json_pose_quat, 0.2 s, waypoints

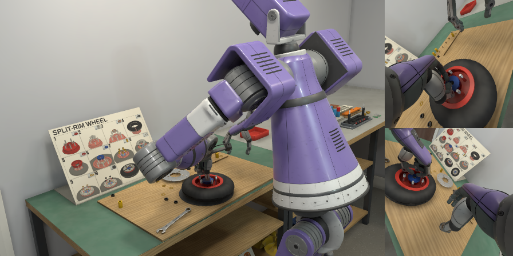R 355 -176 123, 0 0 -100, 87 49 0, 59, tips 15 10 124, 21 84 125, 4 84 125, -13 84 121. L 359 10 66, -1 -1 -100, -82 58 0, 0, tips 18 -36 105, 19 -57 106, 6 -43 74, -10 -40 66. Base. Camera -591 967 709, 69 -65 -31, -70 -71 -5
{"right": {"position": [0.355, -0.176, 0.123], "rotation": [0.000, 0.503, 0.864, -0.002], "gripper": 0.059, "thumb": [0.015, 0.010, 0.124], "index": [0.021, 0.084, 0.125], "middle": [0.004, 0.084, 0.125], "ring": [-0.013, 0.084, 0.121]}, "left": {"position": [0.359, 0.010, 0.066], "rotation": [0.007, 0.460, -0.888, 0.002], "gripper": 0.000, "thumb": [0.018, -0.036, 0.105], "index": [0.019, -0.057, 0.106], "middle": [0.006, -0.043, 0.074], "ring": [-0.010, -0.040, 0.066]}, "base": [0.000, 0.000, 0.000]}

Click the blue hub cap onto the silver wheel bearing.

{"right": {"gripper": 0.058, "index": [0.022, 0.084, 0.125], "ring": [-0.012, 0.083, 0.121]}, "left": {"position": [0.358, 0.009, 0.066], "rotation": [0.025, 0.459, -0.888, 0.011], "gripper": 0.002, "thumb": [0.017, -0.034, 0.106], "index": [0.018, -0.059, 0.107], "ring": [-0.010, -0.040, 0.067]}}
